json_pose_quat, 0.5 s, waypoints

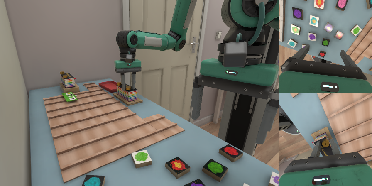R 343 -392 72, -1 0 -100, 89 -46 0, 35. L 496 67 138, 0 0 -100, 0 -100 0, 110. Base. Camera 816 143 304, -67 -66 -34, -70 71 0
{"right": {"position": [0.343, -0.392, 0.072], "rotation": [0.000, -0.855, -0.518, 0.003], "gripper": 0.035}, "left": {"position": [0.496, 0.067, 0.138], "rotation": [0.000, -1.000, 0.000, 0.001], "gripper": 0.110}, "base": [0.000, 0.000, 0.000]}

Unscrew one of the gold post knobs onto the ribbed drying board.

{"right": {"position": [0.344, -0.394, 0.072], "rotation": [-0.002, -0.726, -0.688, 0.005], "gripper": 0.021}, "left": {"position": [0.496, 0.066, 0.138], "rotation": [0.001, -1.000, 0.000, 0.001]}}
